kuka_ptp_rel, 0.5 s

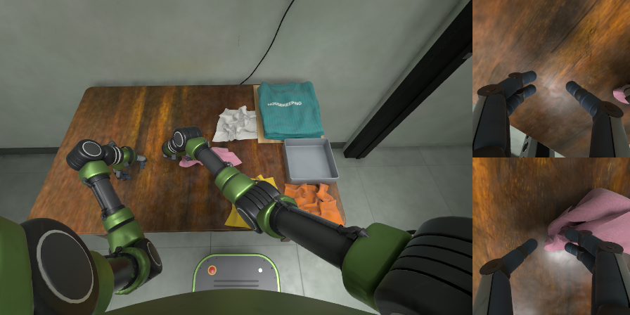R joints -41 34 52 31 -55 109, 566 240 47, 25 3 -97, 10 -99 0, 40, tips 0 -29 145, 12 28 146, -12 27 147. L joints 33 4 105 39 -97 100, 479 403 92, 8 9 -99, 60 -80 -2, 44, tips 0 31 146, 12 -30 147, -12 -30 147. Torso joints 621. Base. Head 0 60. Camera 100 2 859, 50 0 -87, 0 -100 0

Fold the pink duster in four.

R: PTP_REL {A1 2.83, A2 -3.13, A3 12.16, A4 -2.09, A5 -8.44, A6 5.28}
R: GRIP(40.4)
L: GRIP(43.8)
